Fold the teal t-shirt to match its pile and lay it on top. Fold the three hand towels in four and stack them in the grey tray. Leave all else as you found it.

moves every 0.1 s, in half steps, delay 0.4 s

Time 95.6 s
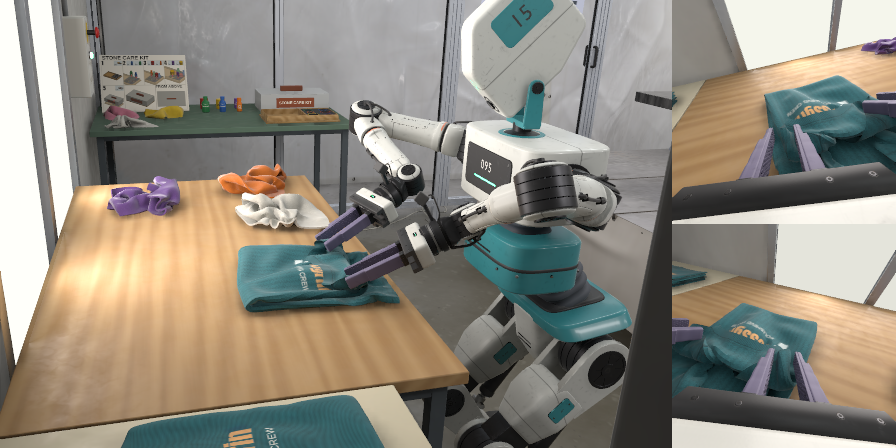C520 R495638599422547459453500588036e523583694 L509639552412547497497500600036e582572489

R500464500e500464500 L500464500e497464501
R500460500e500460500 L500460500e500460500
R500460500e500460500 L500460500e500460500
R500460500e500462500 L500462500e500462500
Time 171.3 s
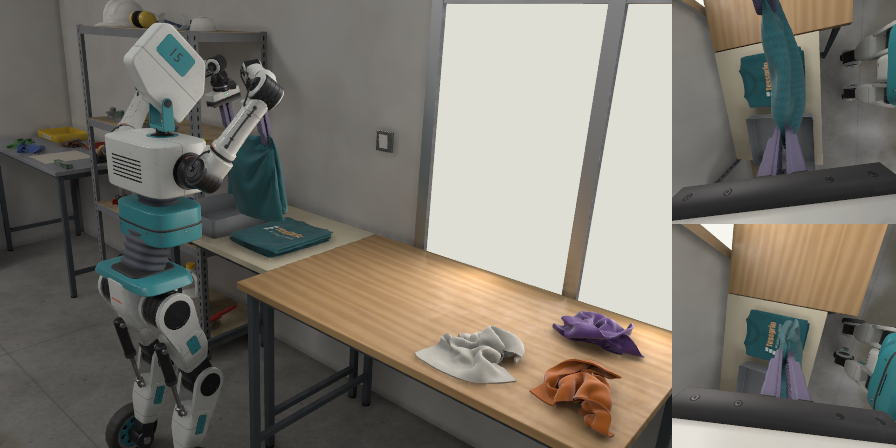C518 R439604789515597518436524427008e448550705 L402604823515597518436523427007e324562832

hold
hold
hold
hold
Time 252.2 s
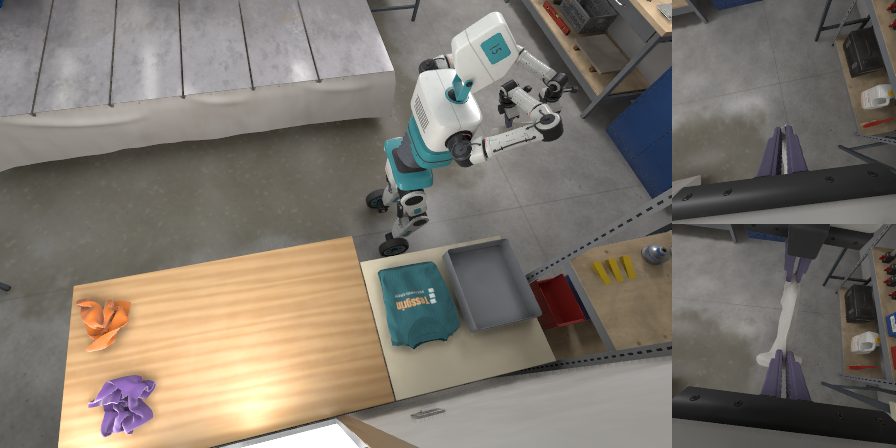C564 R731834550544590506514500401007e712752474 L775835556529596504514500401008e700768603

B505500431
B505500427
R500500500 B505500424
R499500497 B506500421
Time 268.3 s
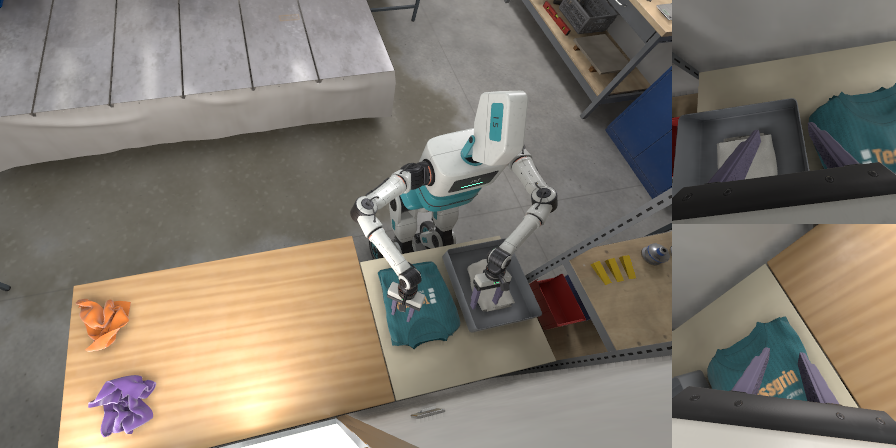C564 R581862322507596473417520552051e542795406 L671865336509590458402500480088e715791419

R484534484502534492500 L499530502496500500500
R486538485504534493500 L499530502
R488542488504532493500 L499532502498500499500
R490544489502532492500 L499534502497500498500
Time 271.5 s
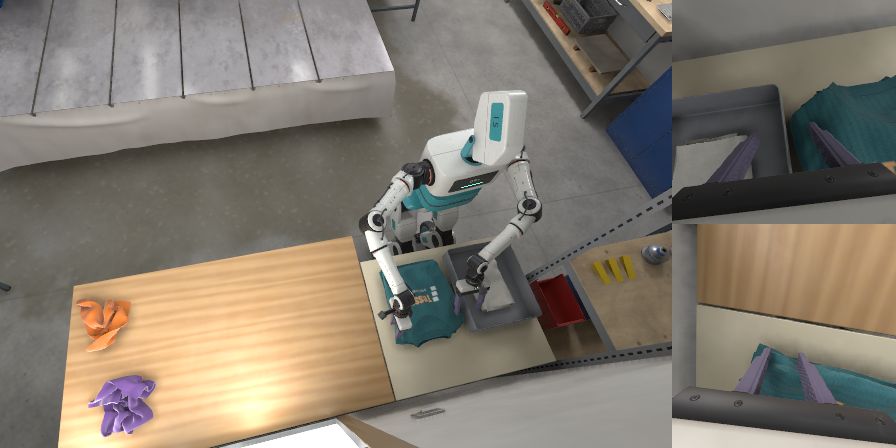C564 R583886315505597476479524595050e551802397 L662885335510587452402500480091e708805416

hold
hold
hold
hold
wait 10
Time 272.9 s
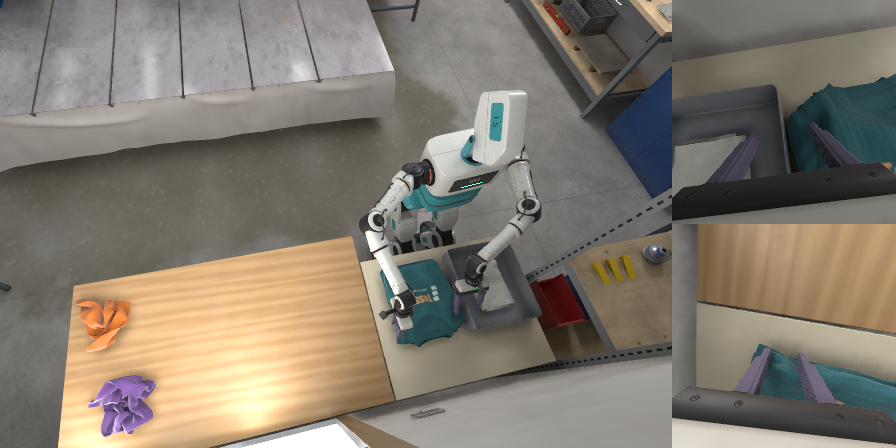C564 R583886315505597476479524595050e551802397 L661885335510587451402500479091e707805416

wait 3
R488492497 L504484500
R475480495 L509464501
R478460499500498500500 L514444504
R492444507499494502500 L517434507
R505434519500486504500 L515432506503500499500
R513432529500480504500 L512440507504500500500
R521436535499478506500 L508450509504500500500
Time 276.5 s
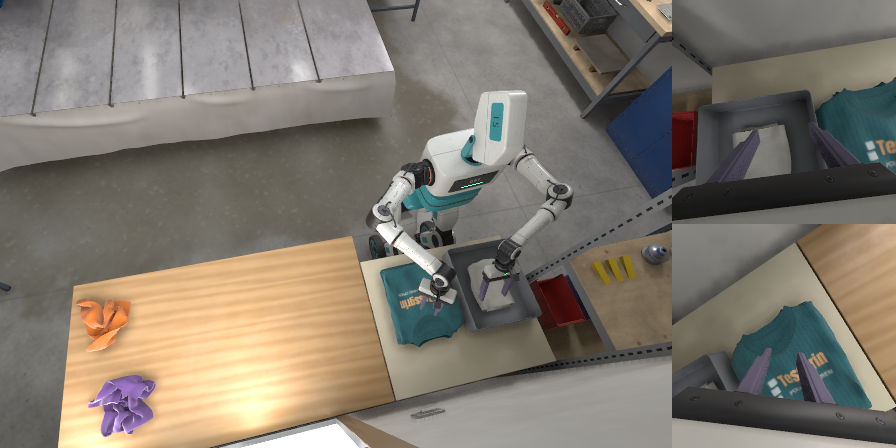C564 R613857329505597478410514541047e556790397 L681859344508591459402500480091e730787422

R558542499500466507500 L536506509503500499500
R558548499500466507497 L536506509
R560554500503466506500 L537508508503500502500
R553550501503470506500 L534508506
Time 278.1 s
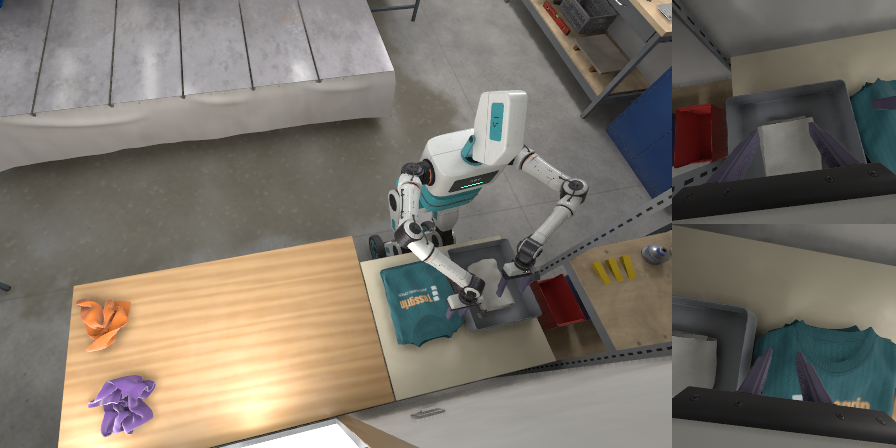C564 R644877328504598483402500478044e582796384 L701862349508593463402500480091e746788428

R502518501
hold
R500500500500500500497
hold
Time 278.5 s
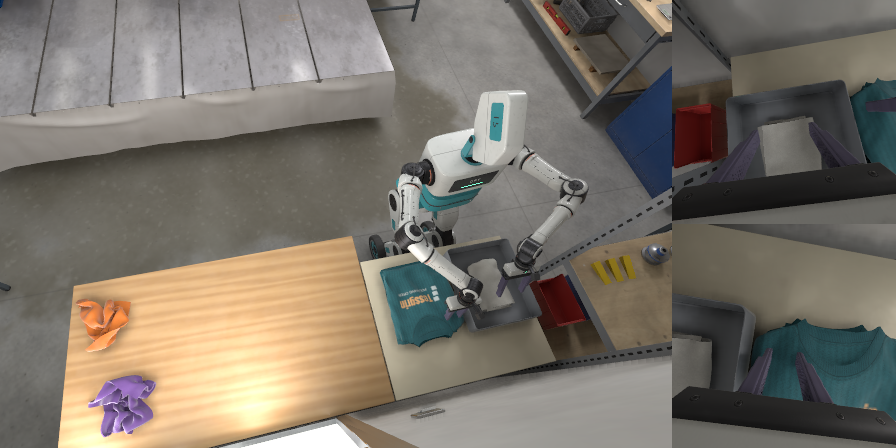C564 R644883328504598483402500478044e583799384 L701862349508593463402500480091e746788428

hold
R500502500500500500496
hold
R500500500500500500503
hold
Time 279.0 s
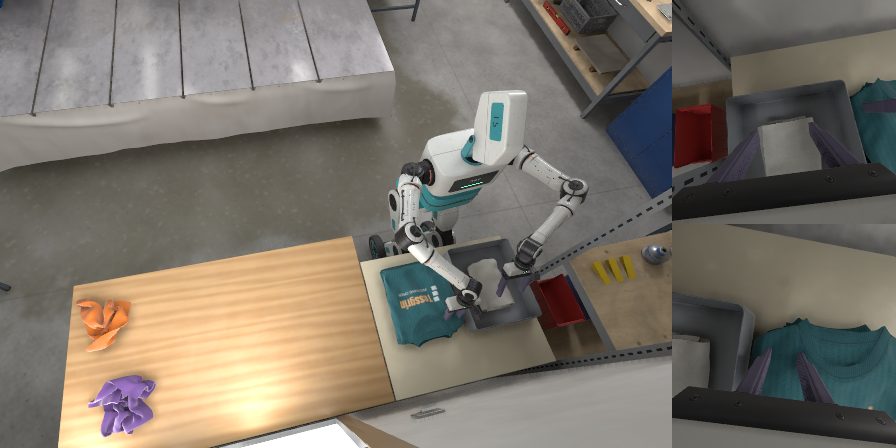C564 R644884328504598483402500478047e583800384 L701862349508593463402500480091e746788428

hold
R500502500
R500504500
R500506500
R500506500
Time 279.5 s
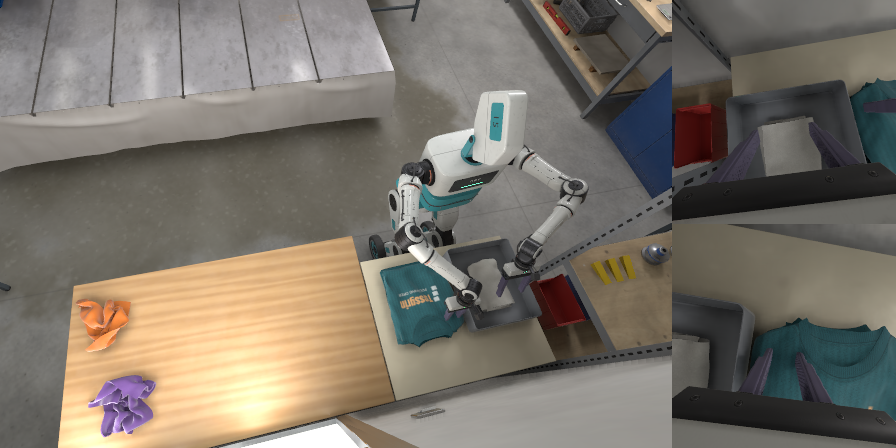C564 R644884328503598483402500478043e583800384 L701862349508593463402500480091e746788428

R500506500
R500508500
R500508500500500500492
R498508499
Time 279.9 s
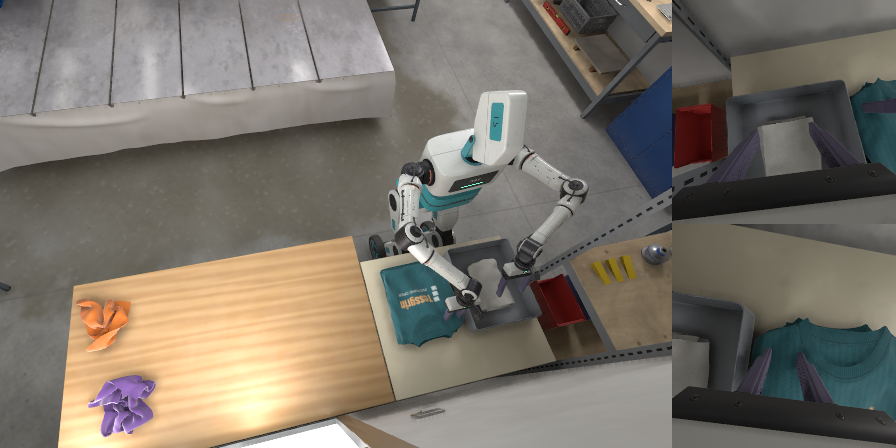C564 R644885328504598483402500478046e583800383 L701862349508593463402500480091e746788428

hold
R500508500
hold
R502508501
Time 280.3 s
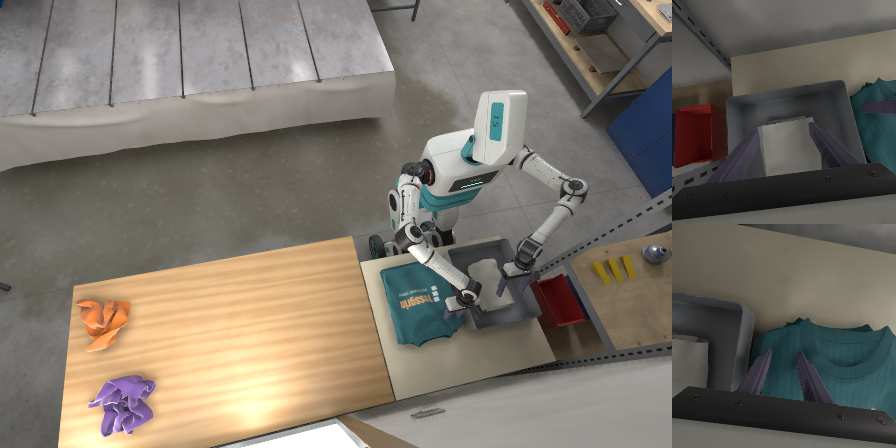C564 R644885328503598483402499478046e583801383 L701862349508593463402500480091e746788428

R502508501501500498492
hold
hold
hold
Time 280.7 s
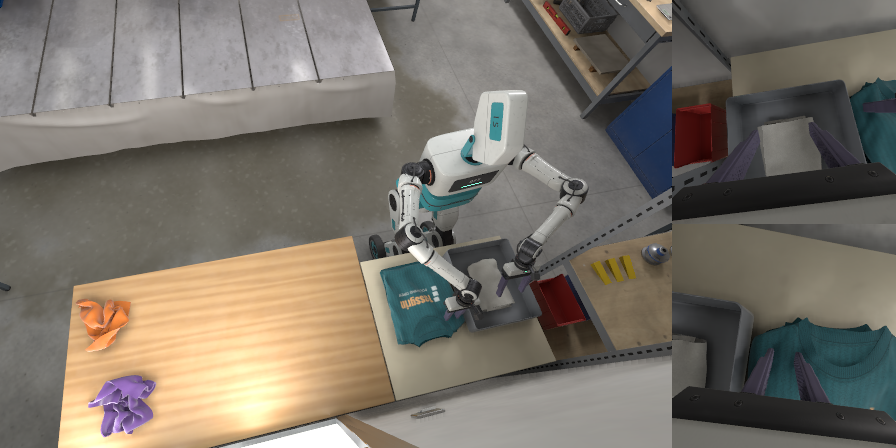C564 R644886328503598483402499478038e584801383 L701862349508593463402500480091e746788428

R503508502501500498492
hold
hold
hold
R503506502501500498492
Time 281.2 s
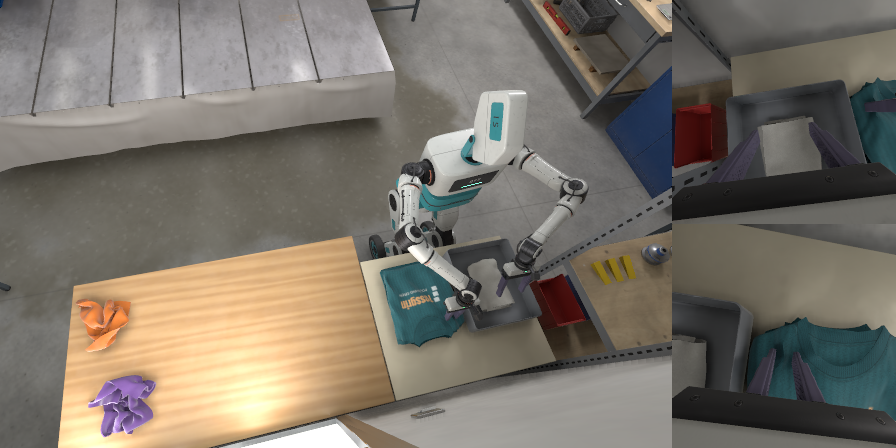C564 R644886328503598483402499478023e583801383 L701862349508593463402500480091e746788428

hold
hold
R502508501
R502508501501498498492
R502508501501498498492
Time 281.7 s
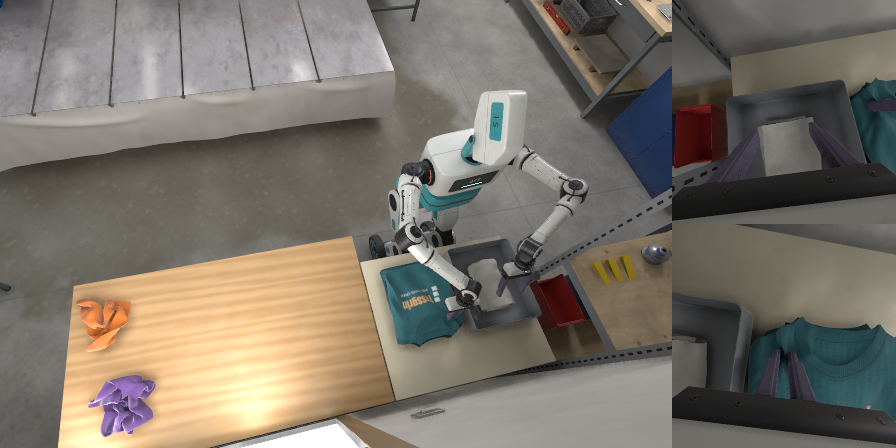C564 R644886328503598483402499479016e583801383 L701862349508593463402500480091e746788428

hold
hold
hold
hold
hold
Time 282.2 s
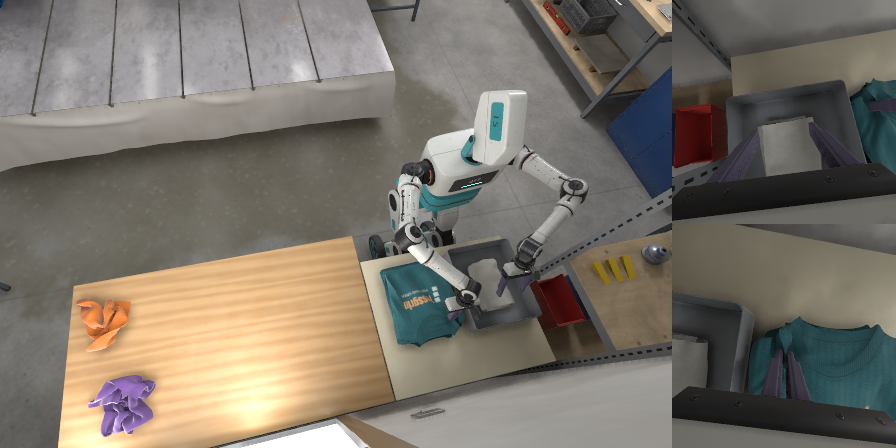C564 R644885328504598483403500478007e583801383 L701862349508593463402500480091e746788428

hold
hold
R499506502
hold
R502508501
hold
hold
R499508502
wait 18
R500506500
hold
R501508503
hold
hold
hold
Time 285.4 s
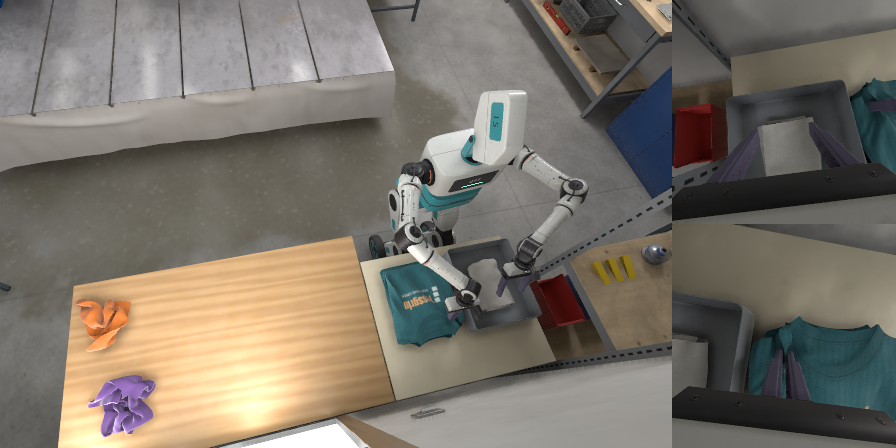C564 R644885328504598483403500478007e583801383 L701862349508593463402500480091e746788428

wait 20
R497498501
R496488500
R494476499
R490466497502502501500
R486462496
R483462497
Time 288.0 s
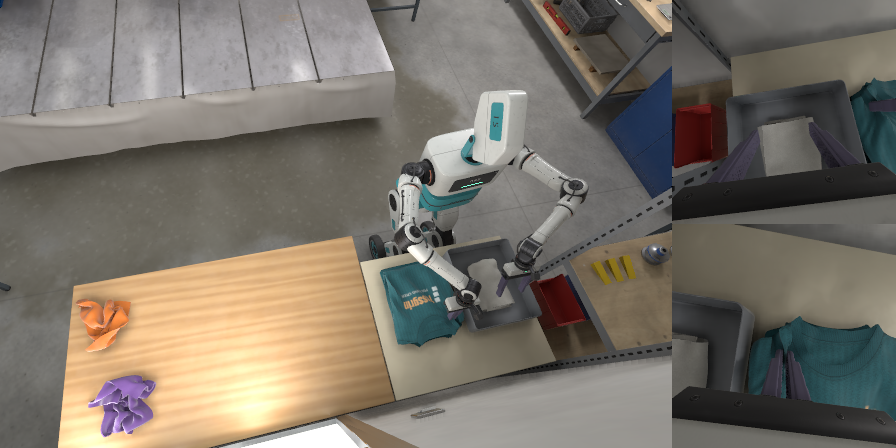C564 R644885328504598483403500478007e583800384 L701862349508593463402500480091e746788428

R479464497
R475468495
R474470494
R473474496
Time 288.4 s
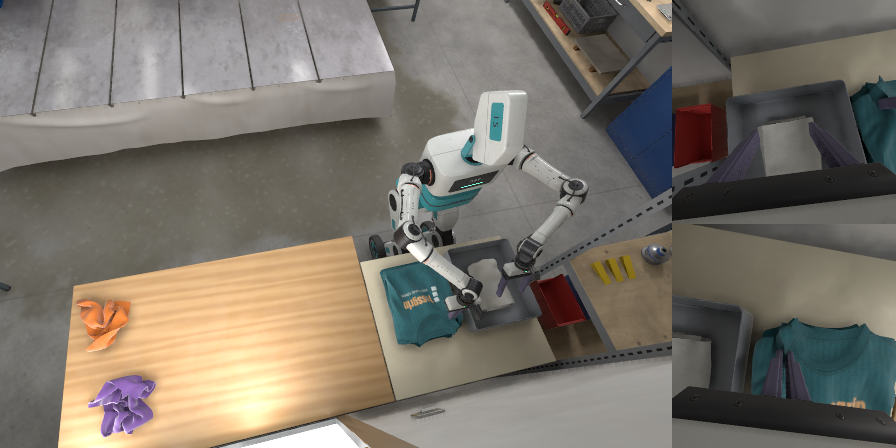C564 R642879328503599484402500479007e581798384 L701862349508593463402500480091e746788428

R474480497
R480486498
hold
hold
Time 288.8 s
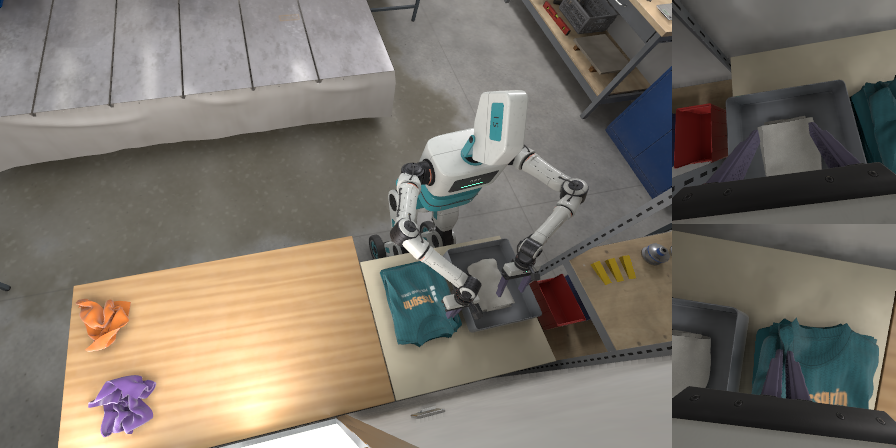C564 R636871327503599484402500478007e577795386 L701862349508593463402500480091e746788428

hold
hold
hold
hold
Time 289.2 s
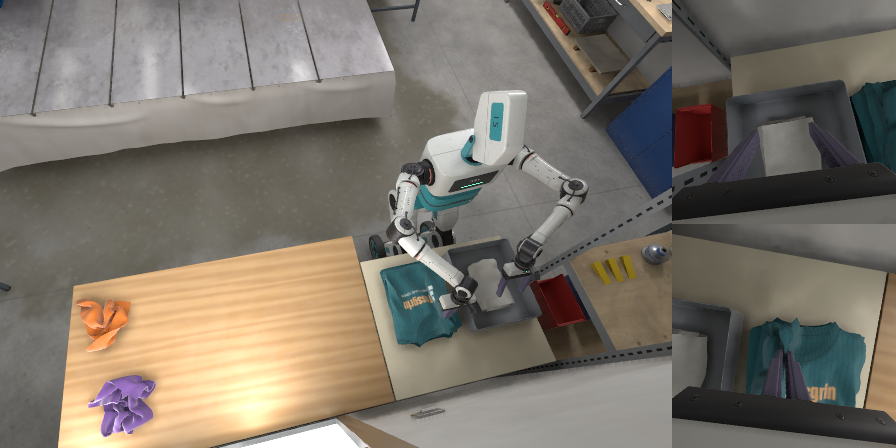C564 R632868326503599484402500478007e574794387 L701862349508593463402500480091e746788428

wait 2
R498500499500500504500
R494500499497500512500
R494500499495500520500
R494500499494500526500
R497500498493500528500
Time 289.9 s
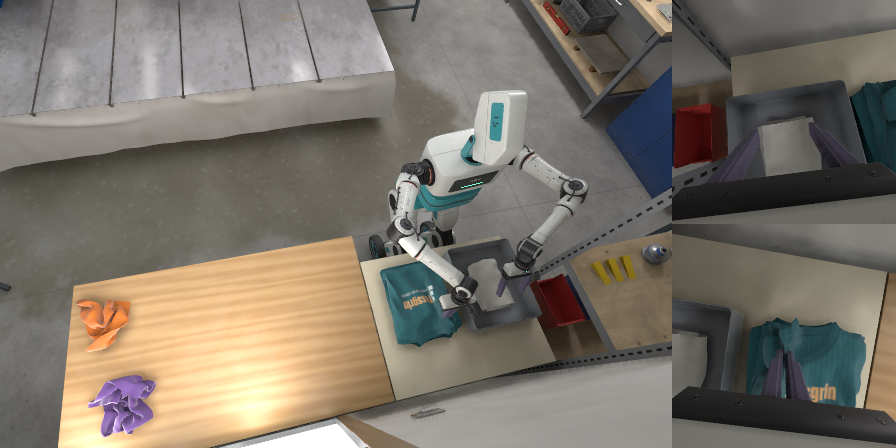C564 R632868326503599484402499479007e575794387 L701862349508593463402500480091e746788428

R498502499493498528500
R502508501495500529500
R508516502494500526500
R516522505496500519500
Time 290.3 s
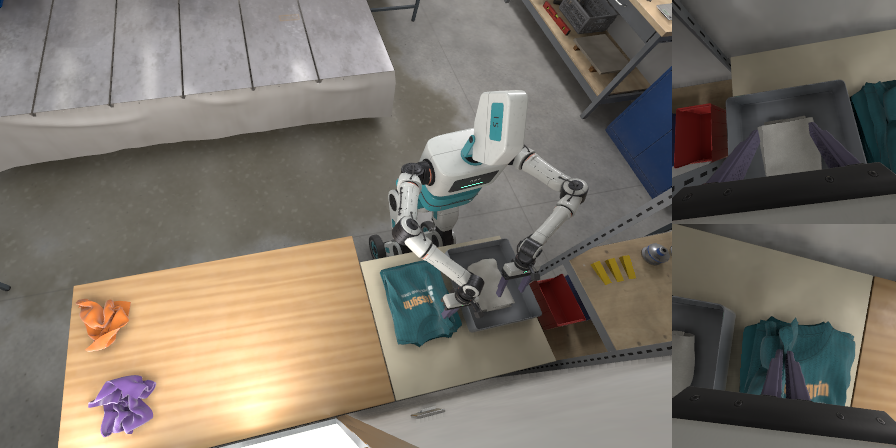C564 R631868326489598481403485479007e580792386 L701862349508593463402500480091e746788428

R518524506497500512500
R524524507
R529520505499500497500
R527514504501500494495
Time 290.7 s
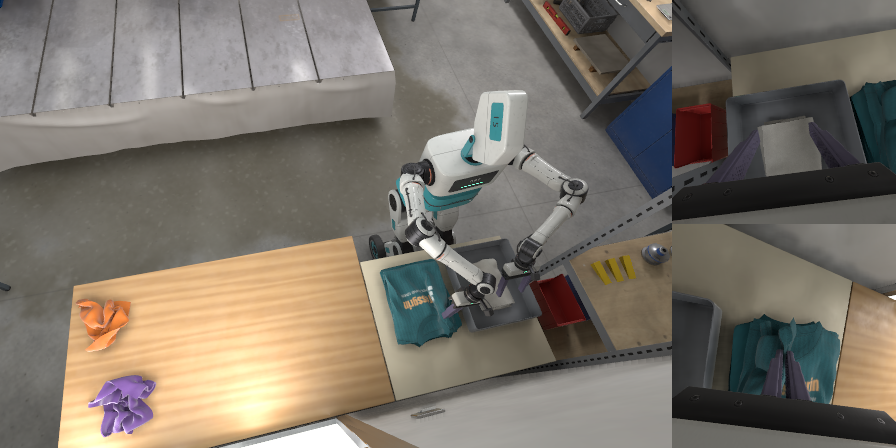C564 R632870326470592476409465479007e592792384 L701862349508593463402500480091e746788428

R521508503501500494500
hold
hold
R500500500
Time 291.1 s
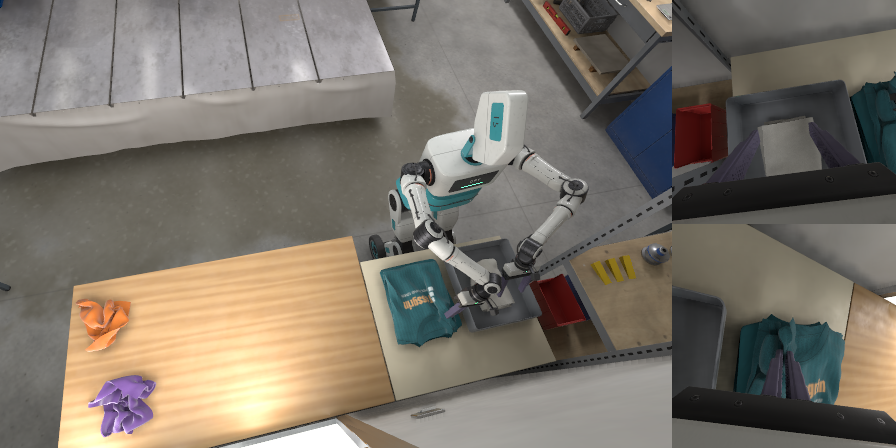C564 R638875327466591475410461480007e600795384 L701862349508593463402500480091e746788428

hold
hold
hold
hold
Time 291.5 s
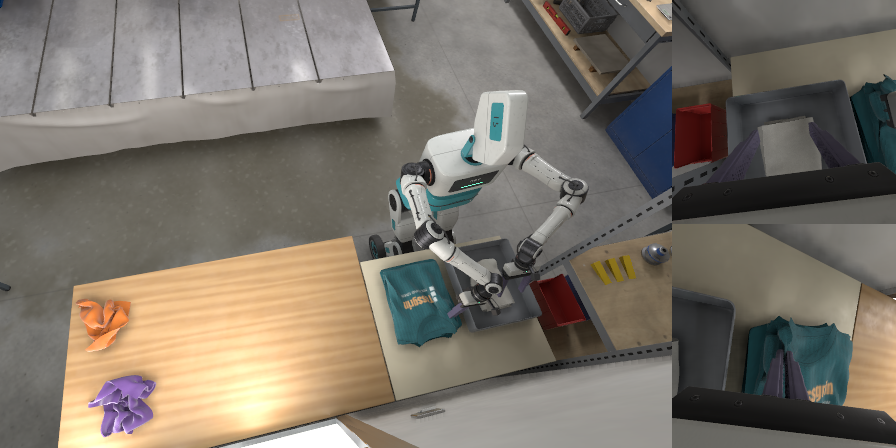C564 R640876328468591476409463480005e600795384 L701862349508593463402500480091e746788428

R511508502503500490500
R520518502504500481500
R517522503504500477500
R512522503505500475500
R509522501505500475500
R506522501505500475510e463508499
R502514501505500484505e474506501
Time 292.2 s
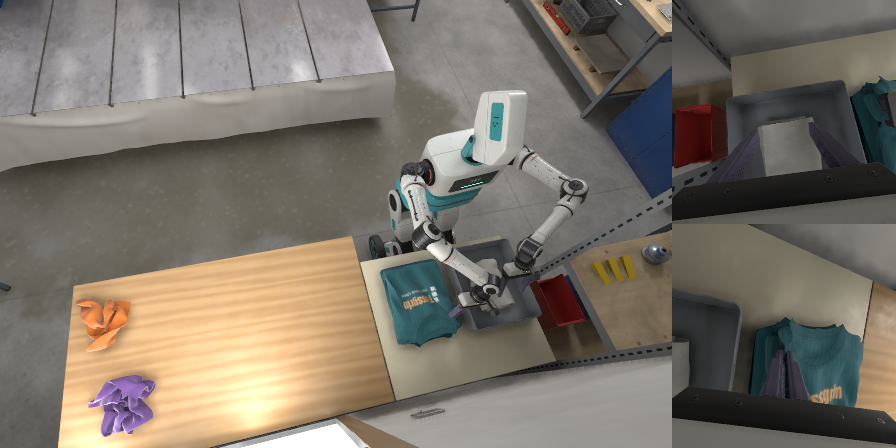C564 R642879328476594477406471479005e598796383 L701862349508593463402500480091e746788428

R500506500502500492513e486504501
R500504500
R498502499501500498518
R498500499501500498500
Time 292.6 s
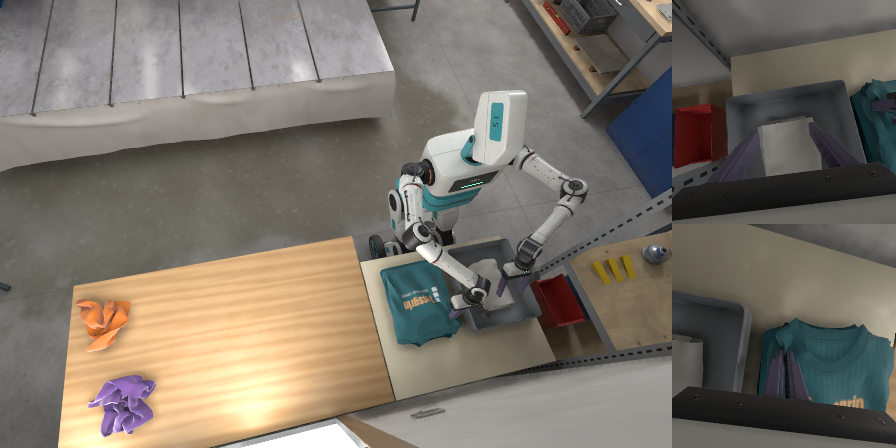C564 R644883328493598481403489478005e590799383 L701862349508593463402500480091e746788428

R497500501499500497527
R497498501499500497500 L500500500
R497496498501500498506
R498488499
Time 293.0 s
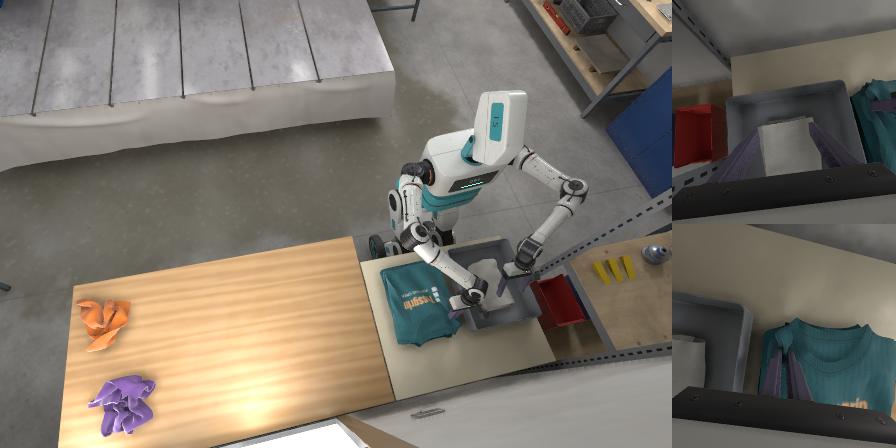C564 R644883328495598482403491478018e588799383 L701862349508593463402500480091e746788428

R500478500500500500505
R499464502499500497500
R495454501
R490448501499500497500
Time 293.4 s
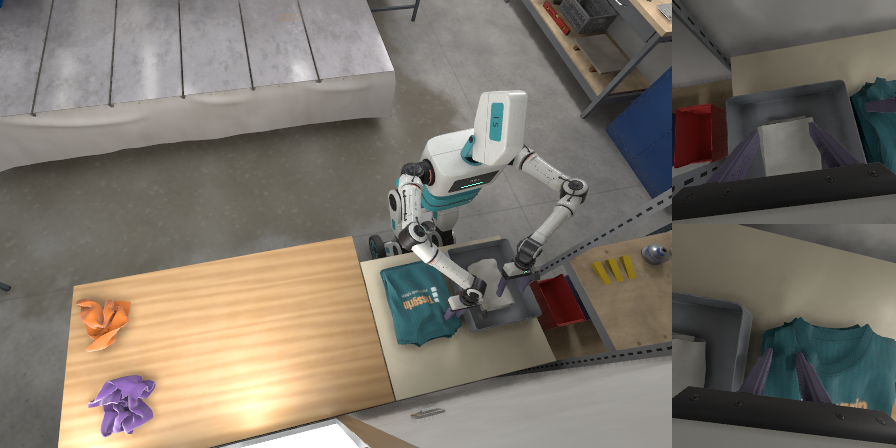C564 R643882328497598482403493478042e586799383 L701862349508593463402500480091e746788428

R489450503499500495503
R488450505499500495500
R485452505499500495500
R488462505499500495500
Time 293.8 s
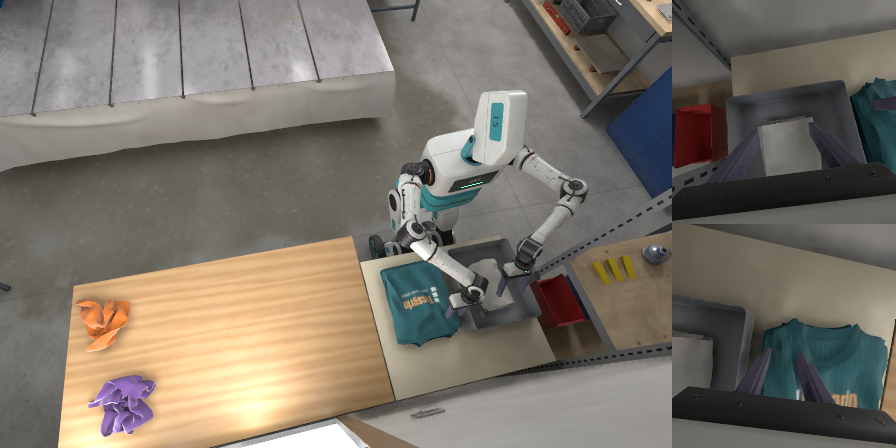C564 R642873328499598482403495478047e583795385 L701862349508593463402500480091e746788428

R491474504500500496500
R496486502
R500496500
hold
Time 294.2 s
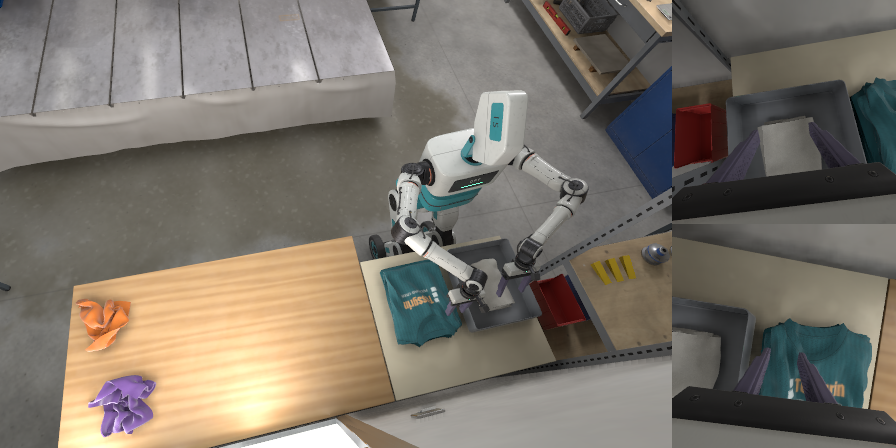C564 R639863330503598480402499478050e577791387 L701862349508593463402500480091e746788428

hold
R503508506500500500487
R507518516500500500463
R512530523
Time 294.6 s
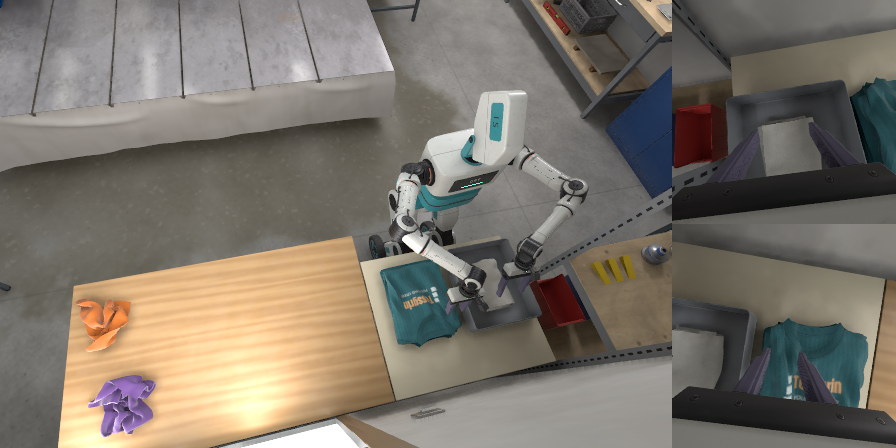C564 R639861330504598481402500478050e576790388 L701862349508593463402500480091e746788428

R516540528500500500462
R515548530503500499500
R509552528
R505554524503500499500
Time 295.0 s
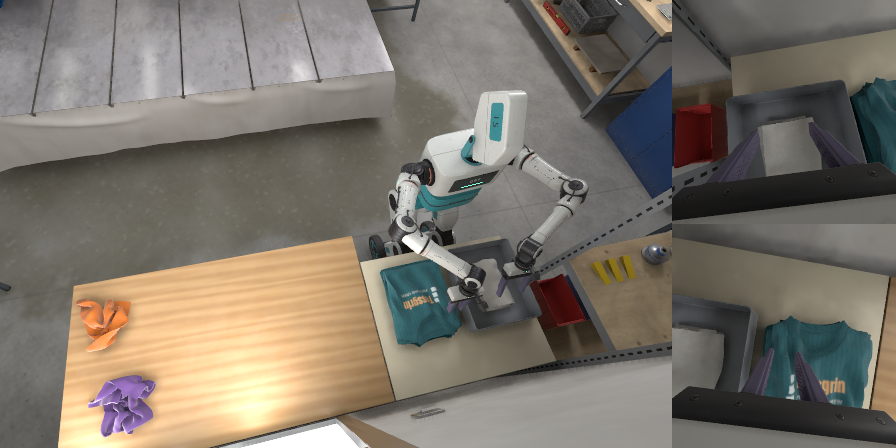C564 R640863332504598481402500478027e575791387 L701862349508593463402500480091e746788428

R504554521
R502544513502500501500e507510495
R501532510503500502500
R500518504
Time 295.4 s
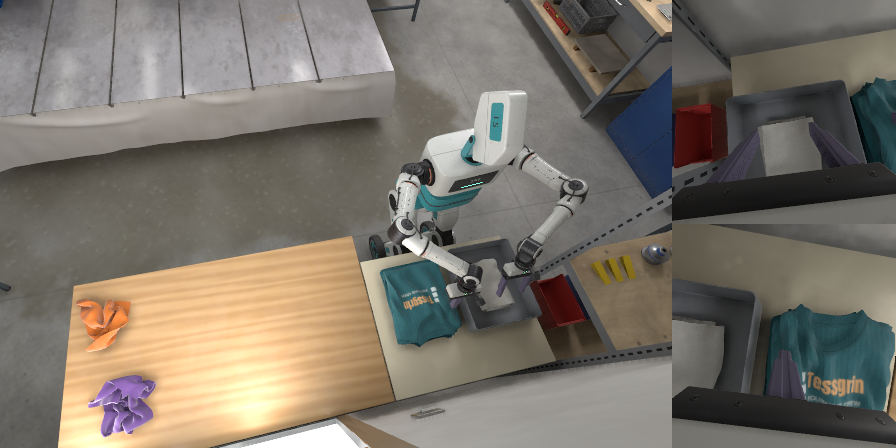C564 R643874338504598482402500478000e575794387 L701862349508593463402500480091e746788428

R502512501
R500510500
R502512501
R504512500
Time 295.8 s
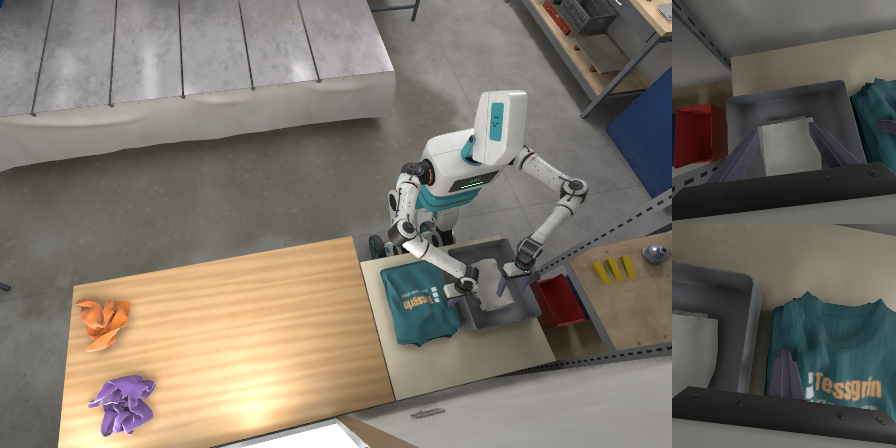C564 R643883341503599484402500478000e576797386 L701862349508593463402500480091e746788428

R508508502
R511506504
R514504504
R515504502
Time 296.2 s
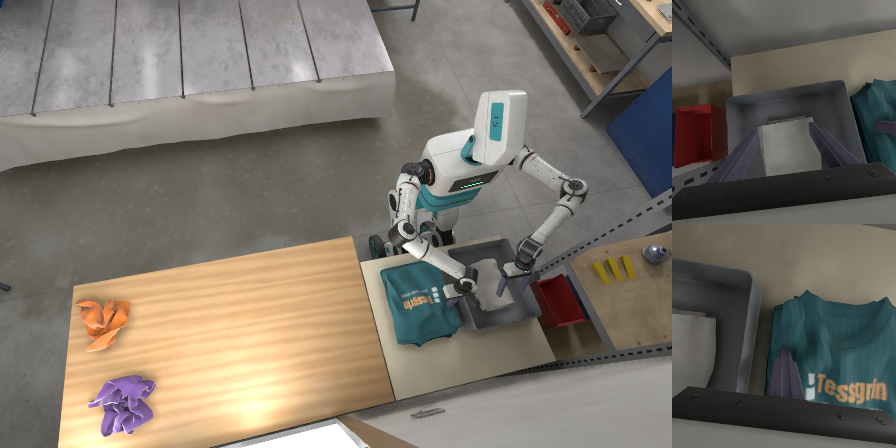C564 R644885341503599484402500478000e577798385 L701862349508593463402500480091e746788428

R512502503
R511502502
R509498501
R506486501
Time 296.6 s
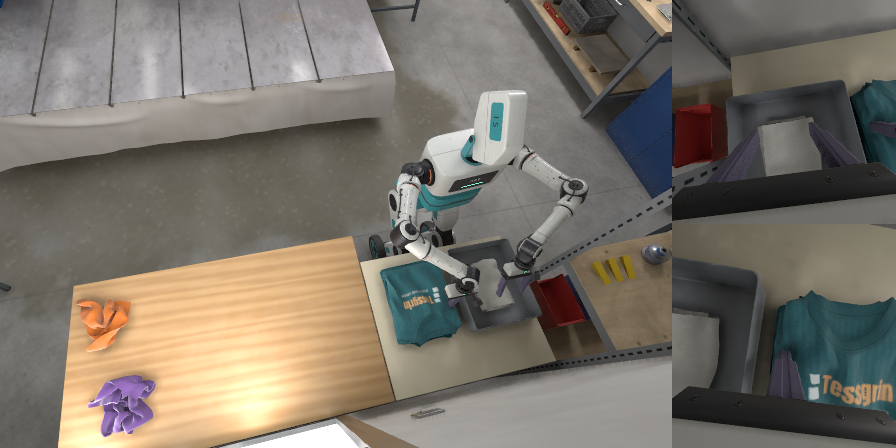C564 R646886342503599484402500478000e579799385 L701862349508593463402500480091e746788428

R503472499
R500454500
R496440500
R491434499498500499500
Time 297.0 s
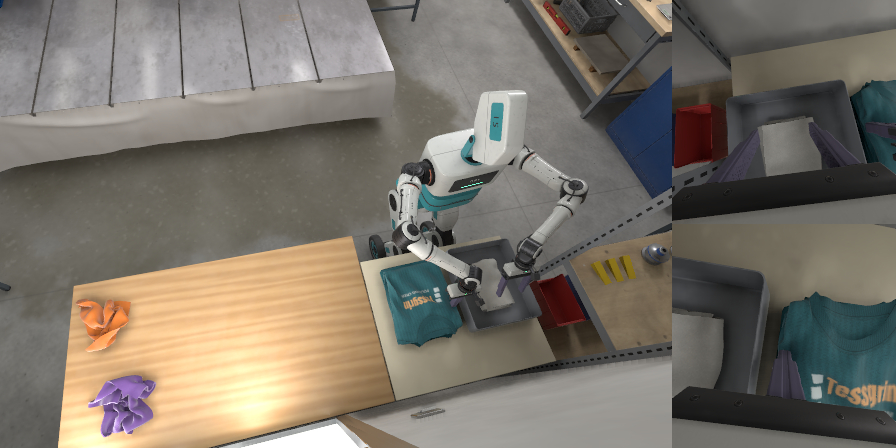C564 R648885342503599484402500478000e580799384 L701862349508593463402500480091e746788428

R487436499
R480438498498500499500
R476442498496500500500
R478454501
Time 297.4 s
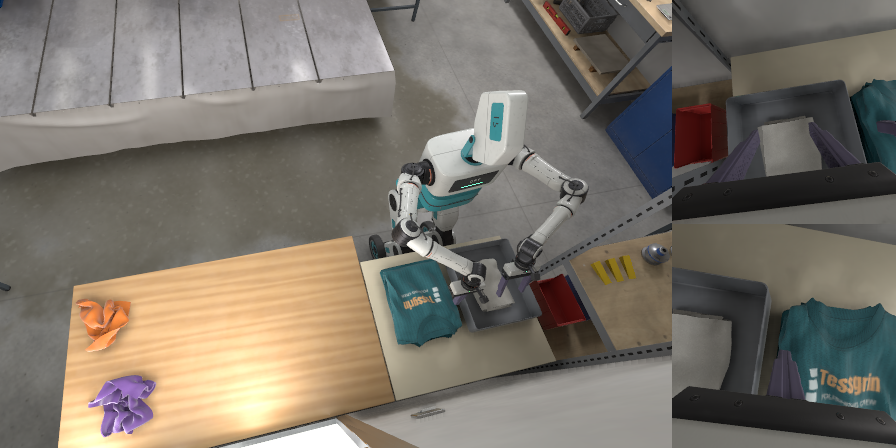C564 R647873342504599483402500478000e578793386 L701862349508593463402500480091e746788428

R483468502
R491484499500500500500
Re498492503
hold
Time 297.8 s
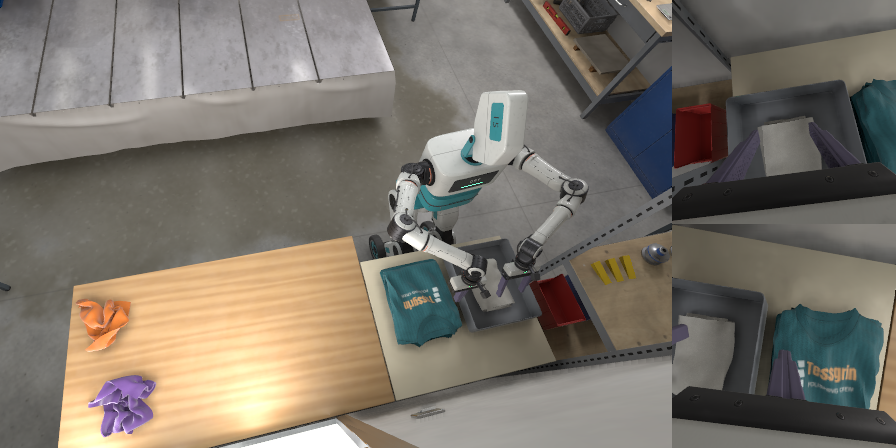C564 R643861342504598481402500478000e574789388 L701862349508593463402500480091e746788428

hold
B499500500
B492500500
B479500500
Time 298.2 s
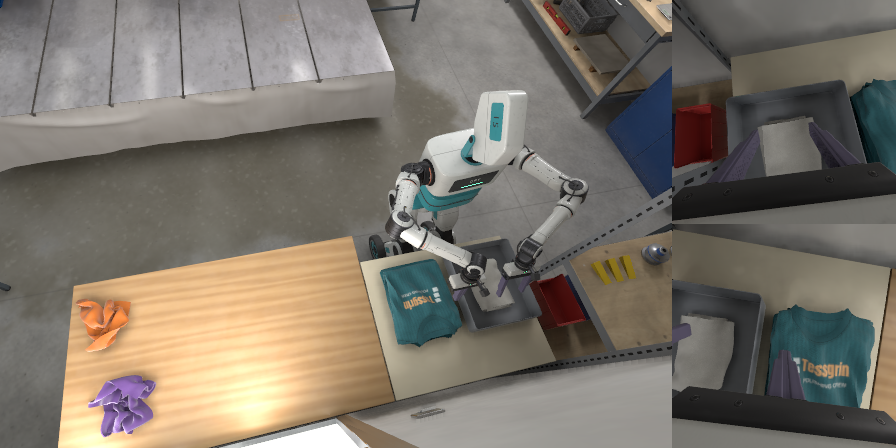C564 R641858342504598481402500478000e572787390 L701862349508593463402500480091e746788428

B464500500
B453500500
B445500500
B442500500
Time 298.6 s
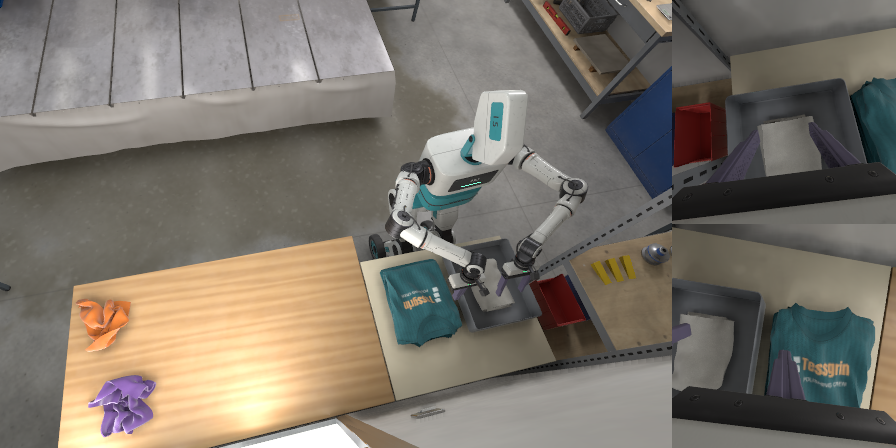C564 R641859343504598481402500478000e572787391 L701863351508593464402500480091e746788430

B443500500
B448500500
B456500500
B468500500
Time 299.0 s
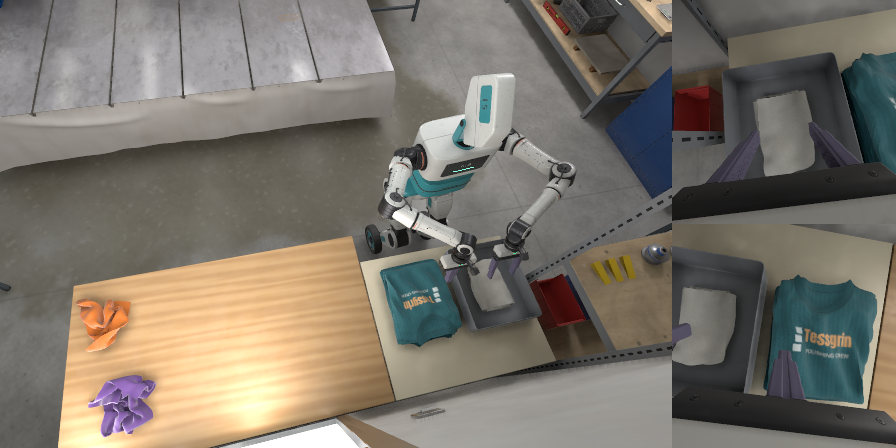C564 R635858364504598481402500478000e566787409 L694862372508593463402500480091e740788448

B483500500
R500504496500500500500 B495500499
R500504496 B501500495
B502500488
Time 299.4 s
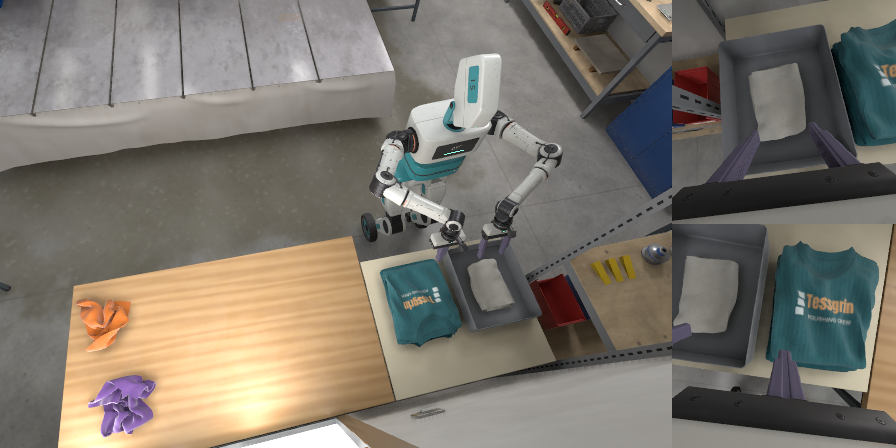C564 R628858387504598480402500478000e559787435 L687862394508593463402500480091e733788473

B501500481
B499500475
L498500499 B499500469
B499500463
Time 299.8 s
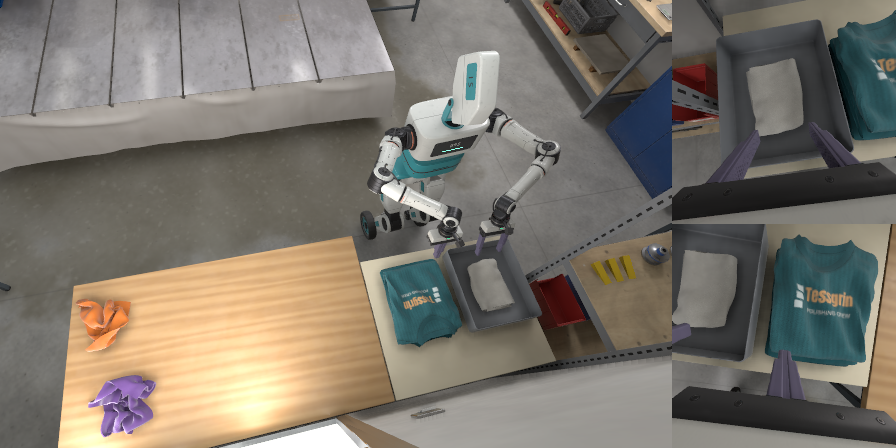C564 R626858388504598480402500479000e558787437 L686862394507593463402500481091e732788474

R497500501 L497500501 B500500457
B500500451
B500500446
B500500441
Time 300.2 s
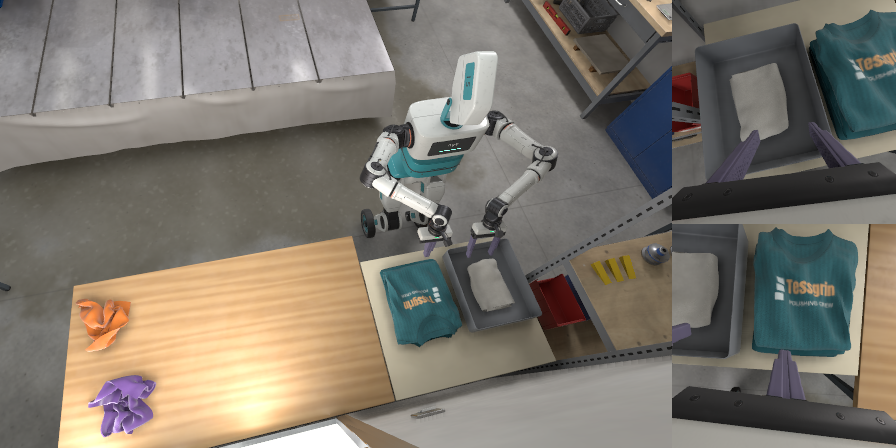C564 R614858389503598480401500487000e551787442 L674862391504593463401500489091e727788467

B500500437
L498500499 B500500433
B500500429
R497500501500502500500 B500500426
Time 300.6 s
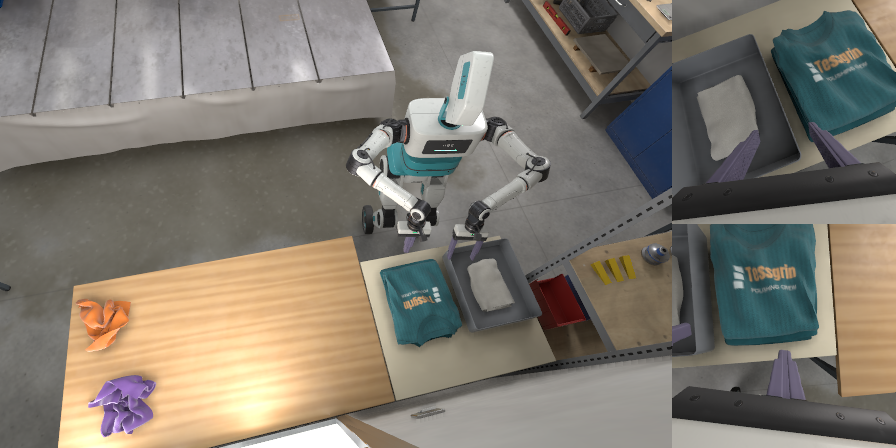C564 R591858395500598480400500503000e538787456 L651862387498593463400500505091e716788454

B500500423
R500500500 B500500421
B500500419
B500500417
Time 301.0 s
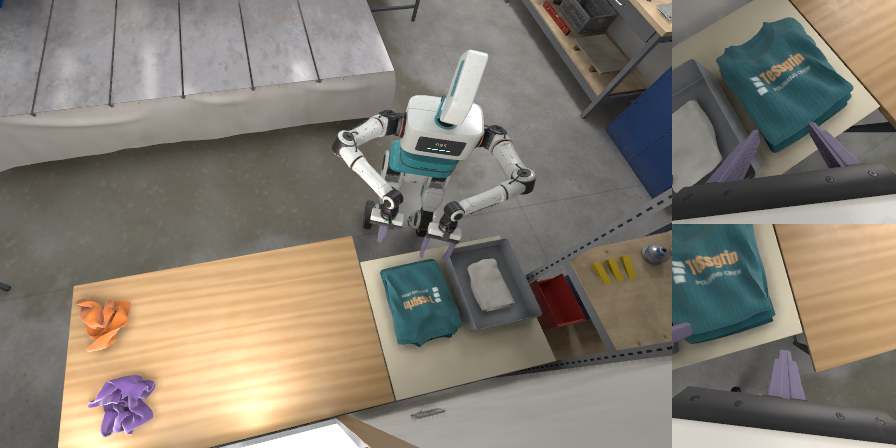C564 R559858410495598481404500527000e521787485 L615862388490593464404500529091e692788436

B500500416
B500500417
B500500417
B500500418
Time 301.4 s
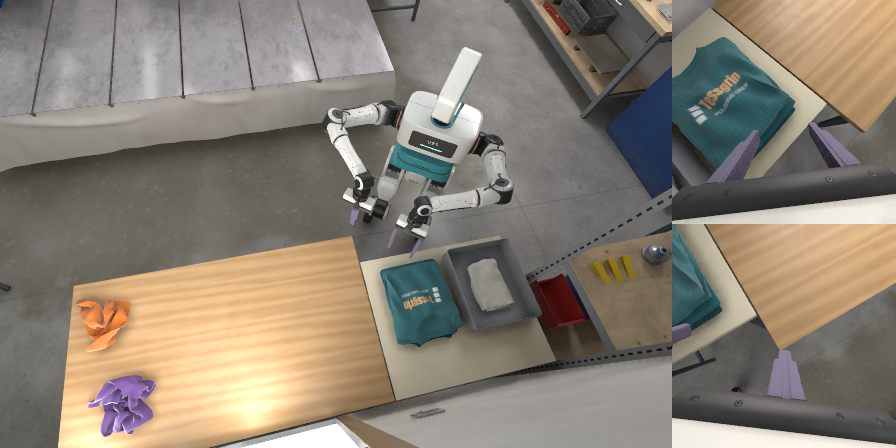C564 R534858429491598482412500548000e514787507 L584862396482593467413500549091e673788428

B500500419
B500500421
B500500423
B500500426
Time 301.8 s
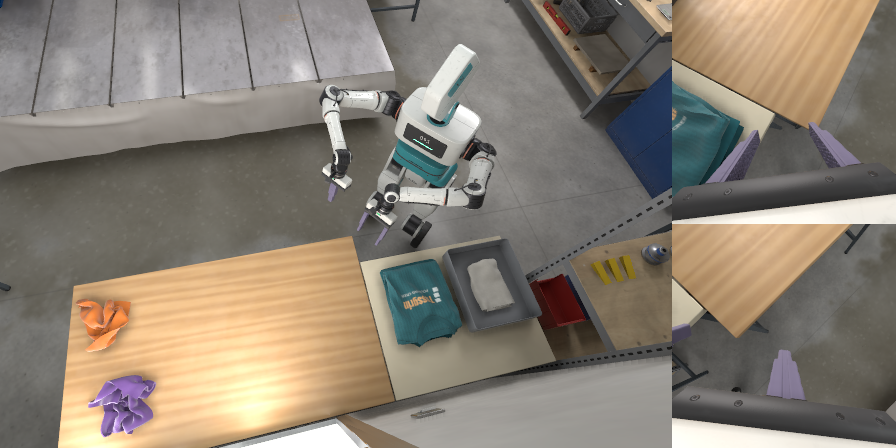C564 R511858459486598485427500569000e511787540 L550862414474593473428500569091e645788422

B500500429
B500500432
B500500437
B500500442
